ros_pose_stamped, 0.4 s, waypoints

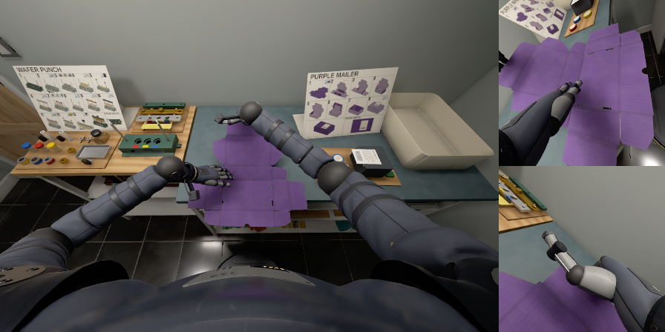R 671 31 1007, 12 2 -99, 98 18 12, 0, tips 115 44 45, 20 36 107, 5 38 106, -9 36 102, -33 99 105. L 407 151 930, -11 11 -99, -59 79 15, 28, tips 56 -104 74, 27 -143 97, 4 -151 105, -18 -145 97, -40 -122 85. Base. Head 0 57. Camera 121 0 1547, 54 0 -84, 0 -100 0
right_pose: {position: {x: 0.6706, y: 0.0315, z: 1.0068}, orientation: {x: 0.637, y: 0.768, z: 0.045, w: 0.039}}
right_gripper: {position: 0.0000}
right_thumb: {thumb_x: 0.1154, thumb_y: 0.0443, thumb_z: 0.0446}
right_index: {index_x: 0.0200, index_y: 0.0357, index_z: 0.1074}
right_middle: {middle_x: 0.0050, middle_y: 0.0377, middle_z: 0.1056}
right_ring: {ring_x: -0.0093, ring_y: 0.0356, ring_z: 0.1020}
right_little: {little_x: -0.0327, little_y: 0.0988, little_z: 0.1052}
left_pose: {position: {x: 0.4066, y: 0.1515, z: 0.9305}, orientation: {x: 0.316, y: -0.946, z: -0.068, w: 0.036}}
left_gripper: {position: 0.0281}
left_thumb: {thumb_x: 0.0556, thumb_y: -0.1039, thumb_z: 0.0745}
left_index: {index_x: 0.0271, index_y: -0.1434, index_z: 0.0967}
left_middle: {middle_x: 0.0044, middle_y: -0.1507, middle_z: 0.1053}
left_ring: {ring_x: -0.0177, ring_y: -0.1448, ring_z: 0.0974}
left_little: {little_x: -0.0397, little_y: -0.1225, little_z: 0.0852}
base: {forward: 0.0000, left: 0.0000, turn_left: 0.000}
head: {pan: -0.001, tilt: 0.996}

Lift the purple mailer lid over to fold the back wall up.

right_pose: {position: {x: 0.6702, y: 0.0315, z: 1.0071}, orientation: {x: 0.637, y: 0.768, z: 0.045, w: 0.039}}
right_index: {index_x: 0.0200, index_y: 0.0360, index_z: 0.1072}
right_middle: {middle_x: 0.0050, middle_y: 0.0380, middle_z: 0.1061}
right_ring: {ring_x: -0.0089, ring_y: 0.0359, ring_z: 0.1015}
right_little: {little_x: -0.0328, little_y: 0.0990, little_z: 0.1054}
left_pose: {position: {x: 0.4178, y: 0.2909, z: 0.9204}, orientation: {x: 0.102, y: -0.993, z: -0.067, w: 0.008}}
left_gripper: {position: 0.0291}
left_thumb: {thumb_x: 0.0557, thumb_y: -0.1042, thumb_z: 0.0746}
left_index: {index_x: 0.0271, index_y: -0.1433, index_z: 0.0969}
left_middle: {middle_x: 0.0044, middle_y: -0.1532, middle_z: 0.1020}
left_little: {little_x: -0.0397, little_y: -0.1224, little_z: 0.0858}
base: {forward: -0.0002, left: 0.0000, turn_left: 0.000}
